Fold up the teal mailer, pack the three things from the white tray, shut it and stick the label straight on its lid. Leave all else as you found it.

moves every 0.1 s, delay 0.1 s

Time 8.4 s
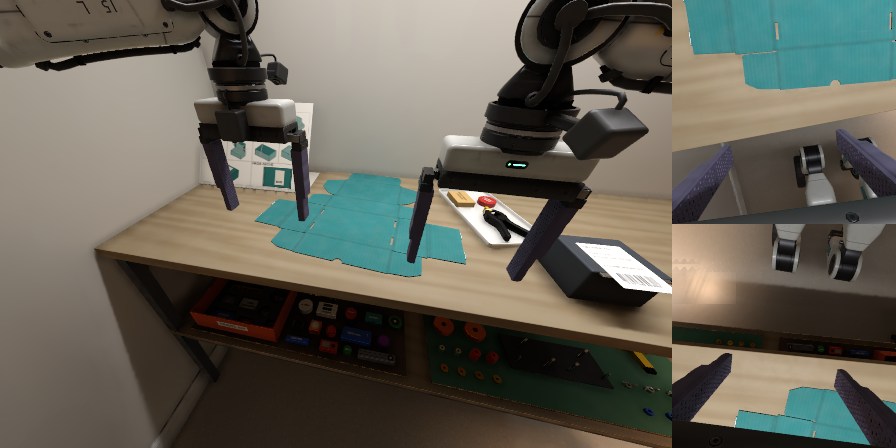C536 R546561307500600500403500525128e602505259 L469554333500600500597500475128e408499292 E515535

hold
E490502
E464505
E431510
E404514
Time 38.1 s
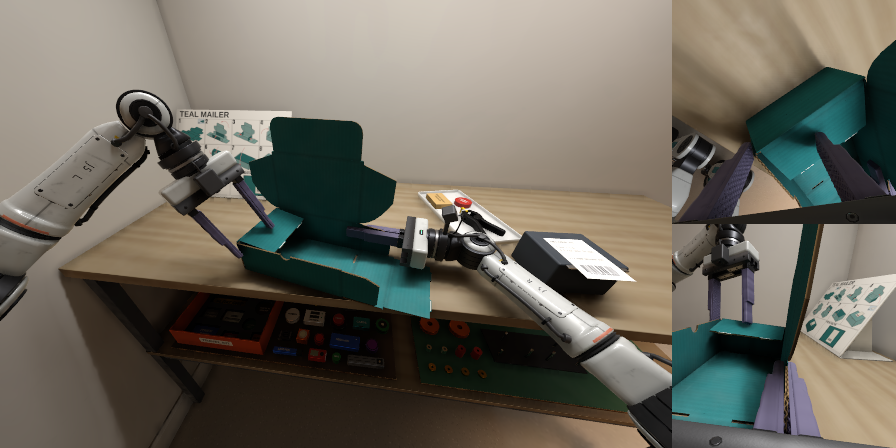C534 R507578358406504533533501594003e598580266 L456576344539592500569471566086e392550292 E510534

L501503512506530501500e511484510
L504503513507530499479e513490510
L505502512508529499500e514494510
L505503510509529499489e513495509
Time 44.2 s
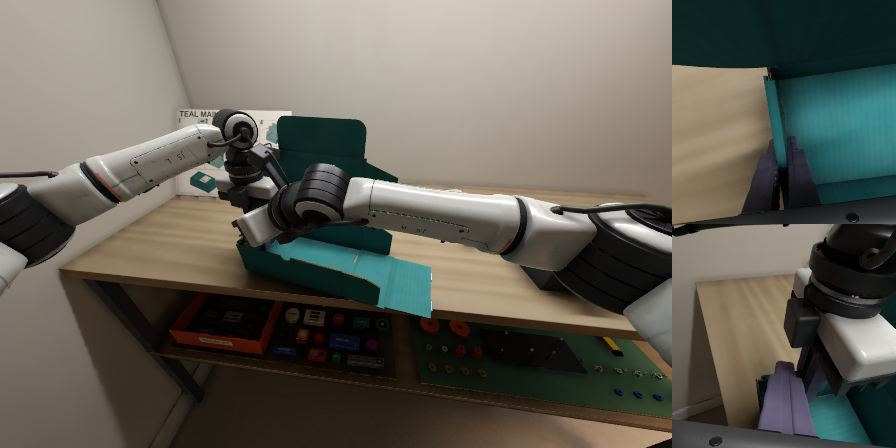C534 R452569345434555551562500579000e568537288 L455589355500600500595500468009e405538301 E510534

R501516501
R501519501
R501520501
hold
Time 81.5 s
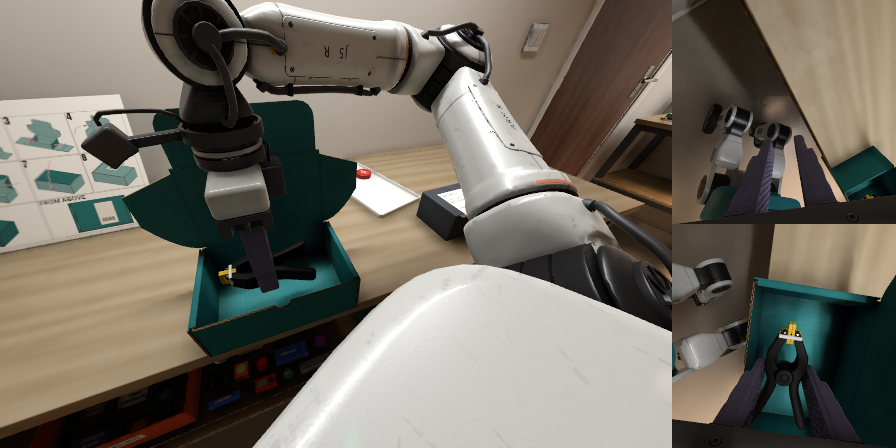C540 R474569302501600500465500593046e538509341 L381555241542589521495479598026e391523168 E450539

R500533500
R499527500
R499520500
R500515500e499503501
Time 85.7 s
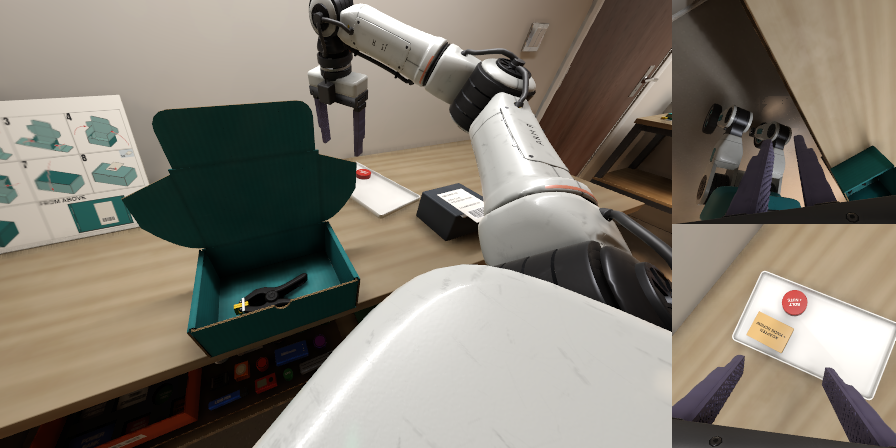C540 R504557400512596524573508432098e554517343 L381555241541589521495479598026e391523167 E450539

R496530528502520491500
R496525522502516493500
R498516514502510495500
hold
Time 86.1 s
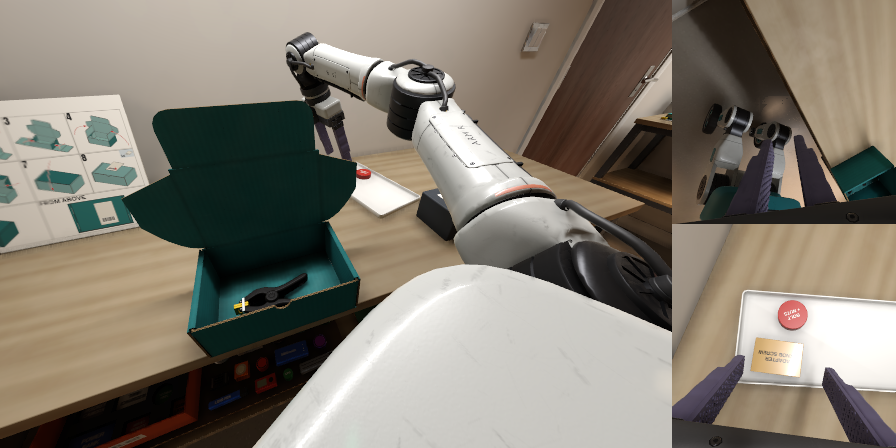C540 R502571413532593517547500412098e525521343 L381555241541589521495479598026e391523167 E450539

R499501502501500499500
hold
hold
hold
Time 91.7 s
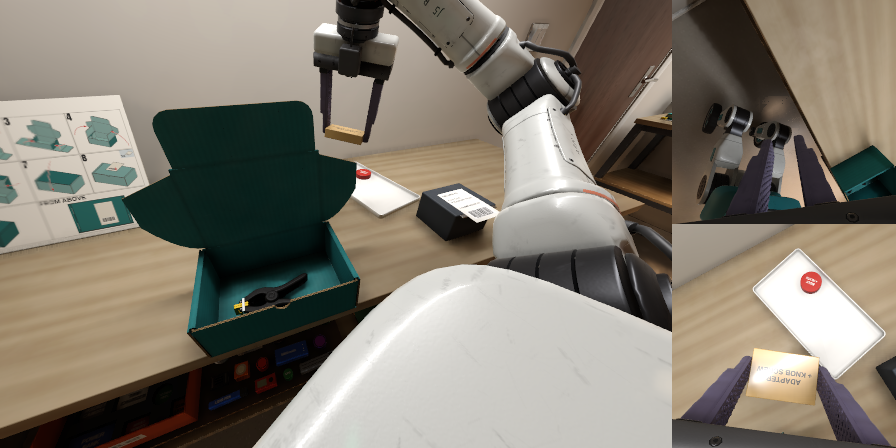C540 R506538372492595529597515480079e571517338 L381555241542588521495479598026e390523168 E450539

R503474446506474506500e520503491
R501480444506474506500e517506493
R496491442507476506500e513506494
R491502443507479504500
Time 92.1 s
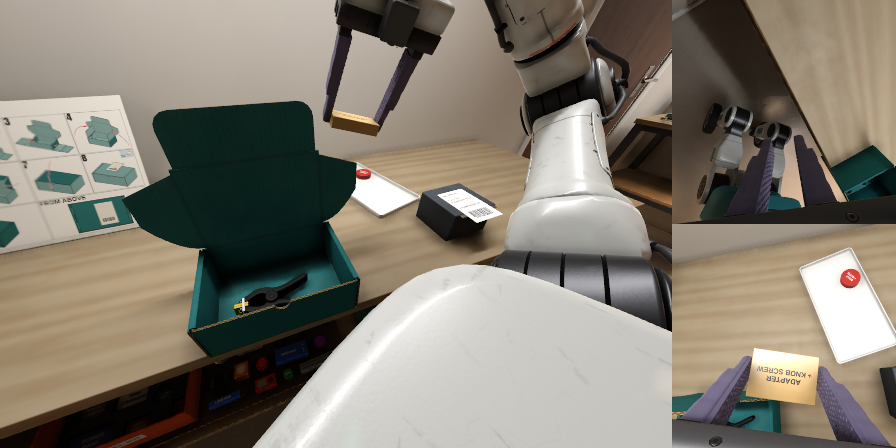C540 R506527345468590531594525525079e582519334 L381555241542588521495479598026e390523168 E450539

R483515449506484501500
R474527457505489498500
R467536466503494496500
R463539474501499494500e472472504
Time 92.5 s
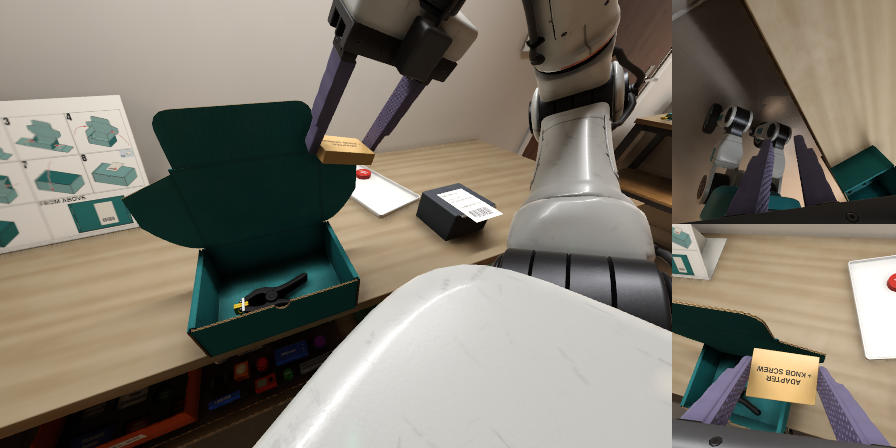C540 R500533327461586533587522545079e581517334 L381555241542589521495479598026e390523168 E450539

R459540481500502493500e460466504
R457540485499503492500e448466503
R456540488499504491500
R455538490499505492500
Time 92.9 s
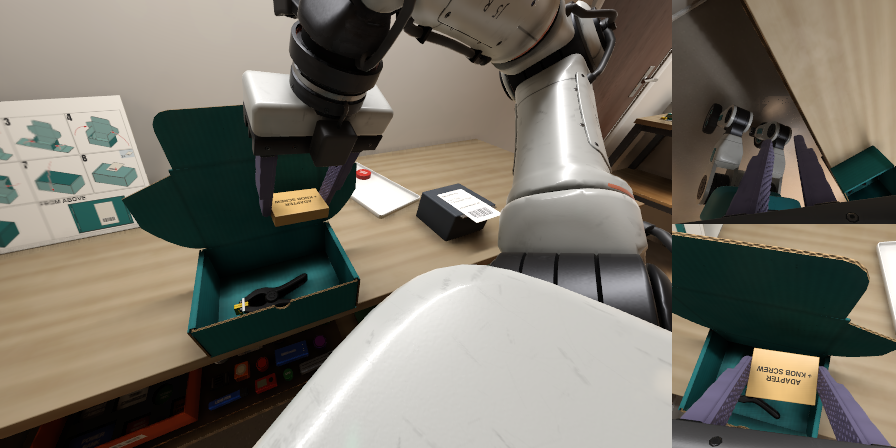C540 R480553317474590535590509543079e556500335 L381555241542589521495479598026e391523167 E450539

R459534492499505493500
R466529494499505494500
R479529497499503497500
R492532499
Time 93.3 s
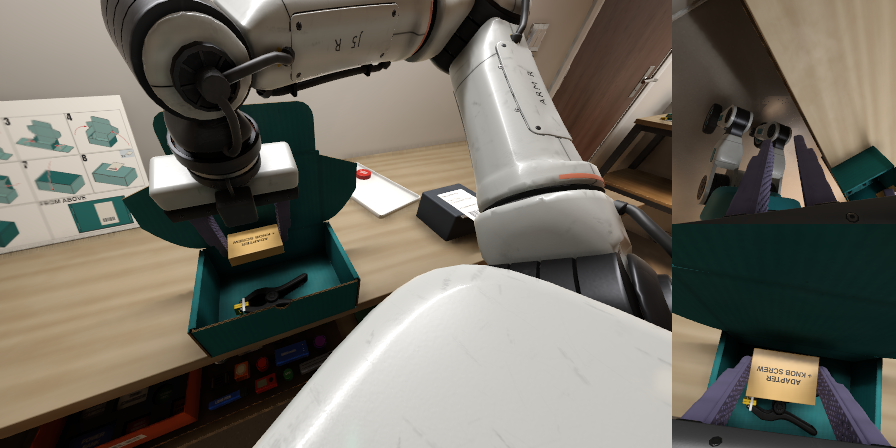C540 R465567314487593535593499536079e533497334 L381555241542589521495479598026e391523168 E450539

R499534500e492509504
R500532499
R499526499
R499520500
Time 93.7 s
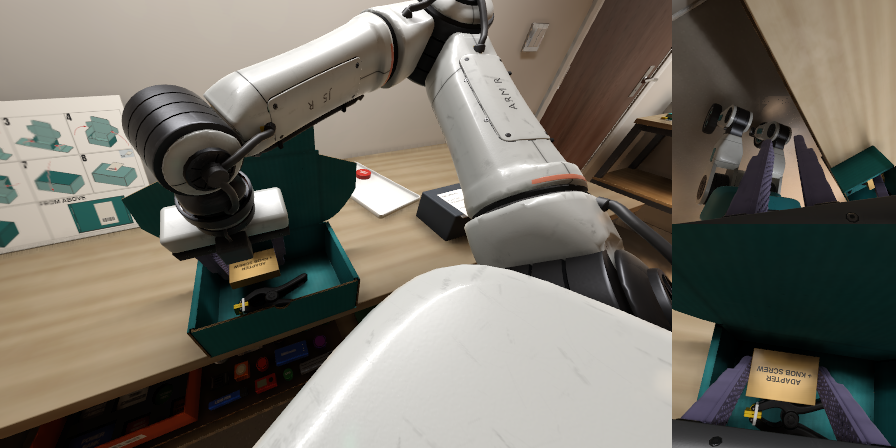C540 R464580314487593535593500536079e530500335 L381555241542589521495479598026e391523167 E450539

R500516500
R500513500500500500512
R500507500
hold
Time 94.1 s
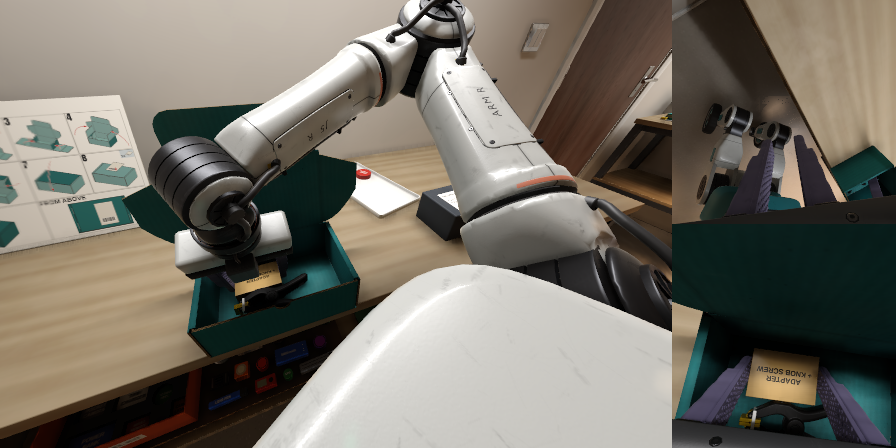C540 R464587314487593535593500536079e528503337 L381555241542588521495479598026e391523167 E450539

hold
R500500500
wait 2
R500489500
R500476500
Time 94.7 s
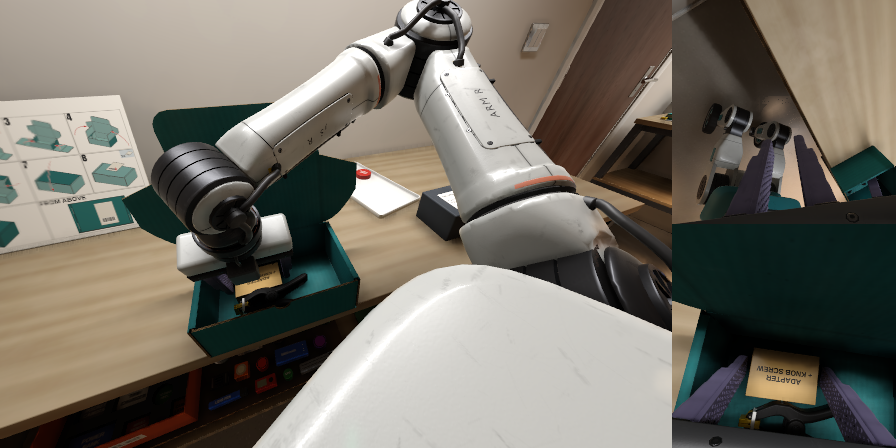C540 R464588314487593535593500536091e528503337 L381555241542588521495479598026e391523168 E450539

R500466499
R500460499e512484492
R501457498e512483491
R504458496500500501500e513486492
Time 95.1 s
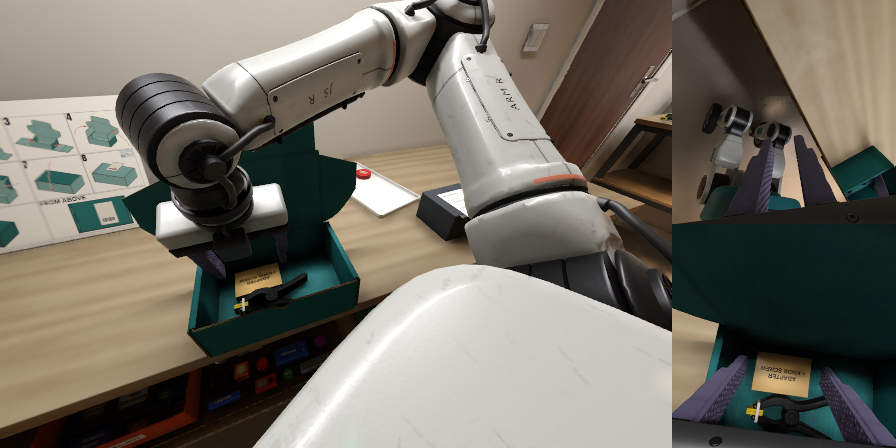C540 R464574314487593535593500536091e532498334 L381555241542588521495479598026e391523168 E450539

R514466499500498505500e529495499
R526472504500496509497
R537471508499495513500
R544468511499495515500
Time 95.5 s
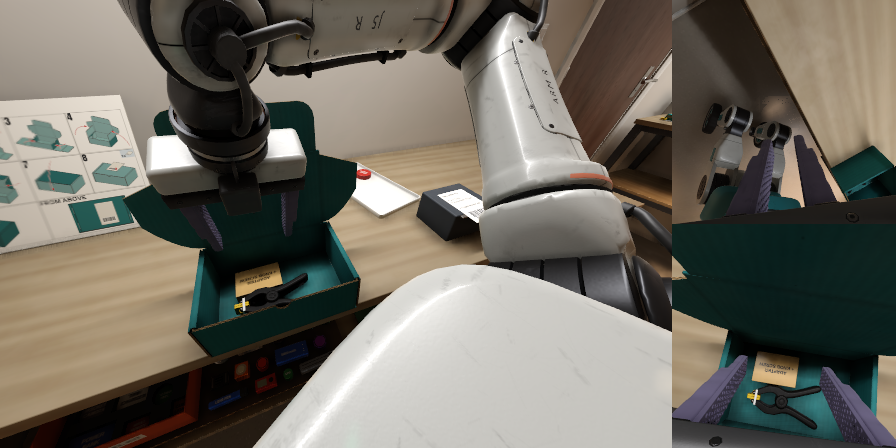C540 R470558314478591534592507539091e546496334 L381555241542588521495479598026e391523168 E450539

R547467516499496516500
R548468521498497516497
R547471527498500515500
R545475533499502514497
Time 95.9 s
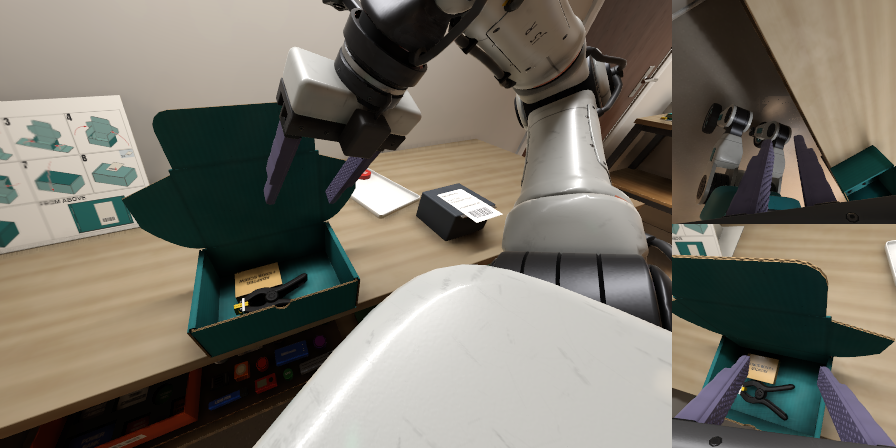C540 R493542322451582530583534544085e586526333 L381555241542588521495479598026e390523167 E450539

R541482540499505512500
R538489547498507509497
R533496553499510505500e517530484
R527503556499512502497e512517487
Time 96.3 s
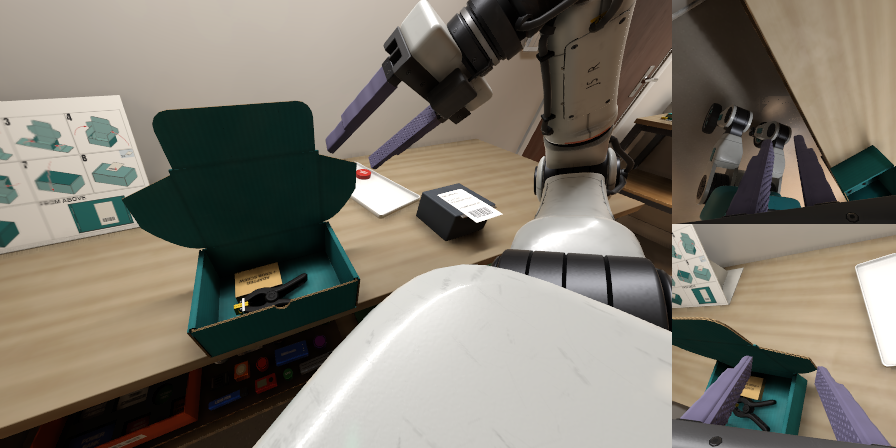C540 R510535340439573532579549537079e596547326 L381555241542588521495479598026e390523167 E450539

R522510558499513498500e505508494
R517516560499514495497
R513521559499514492500
R509524558499514490497
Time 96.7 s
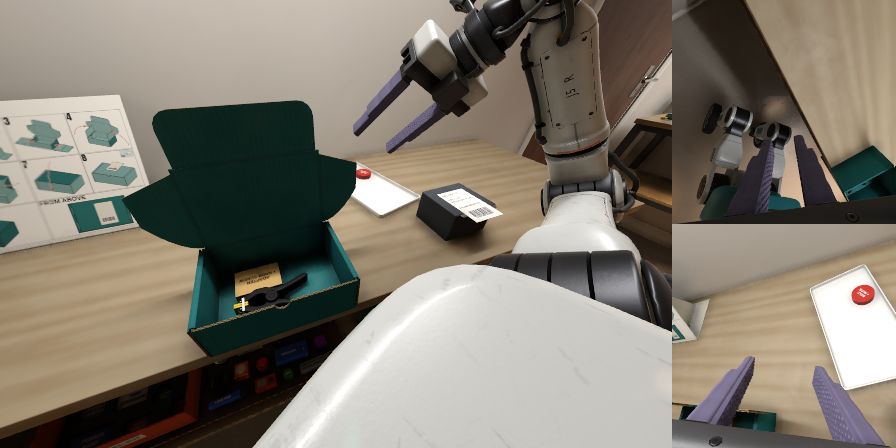C540 R519539362447575540585548523073e598549324 L381555241542588521495479598026e391523167 E450539

R507527558499515489500
R505530557500515487500
R503532555500514486500
R501533554500513485500
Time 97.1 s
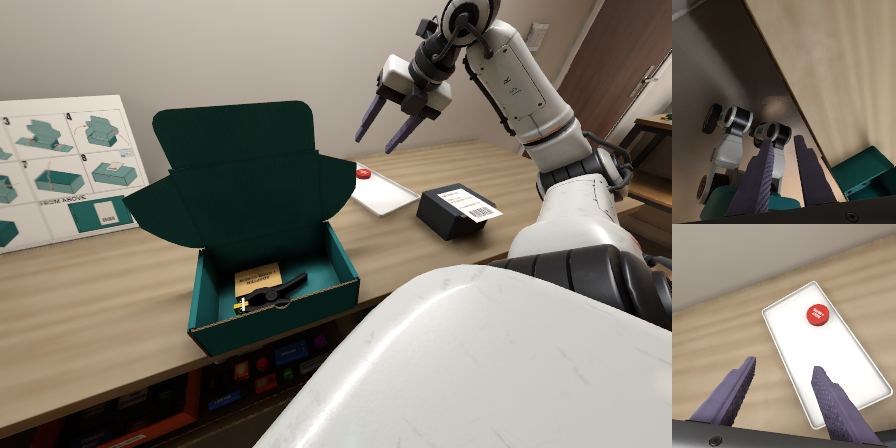C540 R522550386468583547594534503070e595542328 L381555241542589521495479598026e391523168 E450539

R501535554500513484500
R500536552500513484500
R500533546500512485500e462480520
R500527537501510487500e465483516
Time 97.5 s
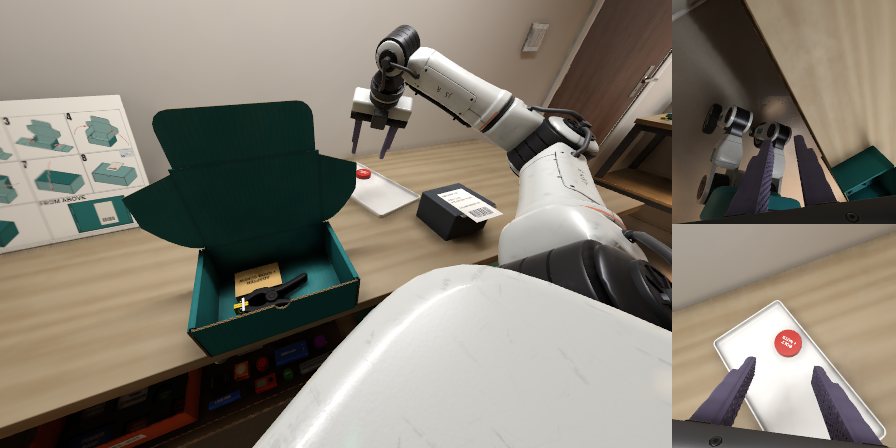C540 R523567412500588548598509482070e578531339 L381555241542589521495479598026e391523167 E450539

R499514522502506492500
R499506508
hold
hold
